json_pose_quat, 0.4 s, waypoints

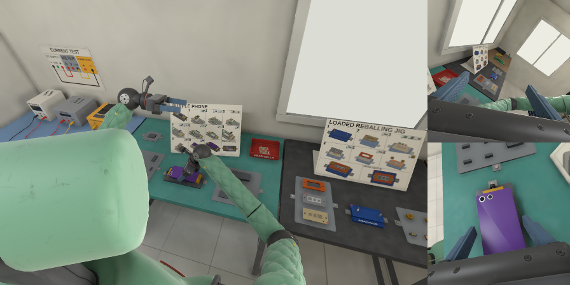R 682 235 48, -2 56 -83, 100 3 0, 89. L 688 189 465, 21 -97 -12, -91 -24 33, 110. Base. Camera 50 -183 916, 70 26 -67, 32 -95 -4
{"right": {"position": [0.682, 0.235, 0.048], "rotation": [0.212, -0.666, -0.686, -0.203], "gripper": 0.089}, "left": {"position": [0.688, 0.189, 0.465], "rotation": [0.495, 0.654, -0.366, 0.440], "gripper": 0.110}, "base": [0.000, 0.000, 0.000]}

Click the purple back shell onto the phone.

{"right": {"position": [0.683, 0.234, 0.054]}}
